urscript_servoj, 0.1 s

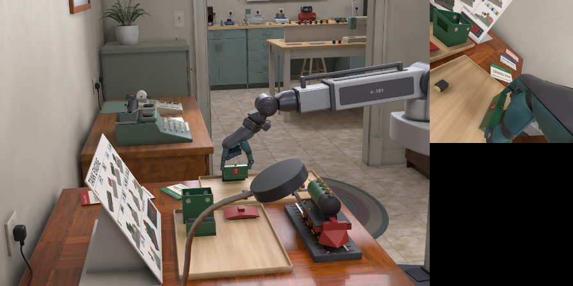R joints 6 84 85 -2 -48 2, 711 -70 75, 0 0 -100, 99 -13 0, 45, tips 15 1 122, 15 91 122, 7 31 73, -8 28 66, -16 31 57. Torso joints 586. Base. Camera 1175 1698 659, -21 -94 -26, -97 23 -3
servoj([0.0996, 1.4693, 0.085, -0.0408, -0.8349, 0.0431])
rq_move(130)
set_thumb([0.015, 0.001, 0.122])
set_index([0.015, 0.091, 0.122])
set_middle([0.007, 0.031, 0.073])
set_ring([-0.008, 0.028, 0.066])
set_little([-0.016, 0.031, 0.057])
set_torso([0.586])
set_base([0.000, 0.000, 0.0000])

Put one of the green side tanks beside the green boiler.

servoj([0.0792, 1.4804, 0.079, 0.0060, -0.8442, -0.0328])
rq_move(171)
set_thumb([0.016, 0.021, 0.122])
set_index([0.017, 0.075, 0.123])
set_middle([0.007, 0.032, 0.070])
set_ring([-0.008, 0.028, 0.064])
set_little([-0.016, 0.031, 0.058])
set_base([0.000, 0.000, 0.0001])
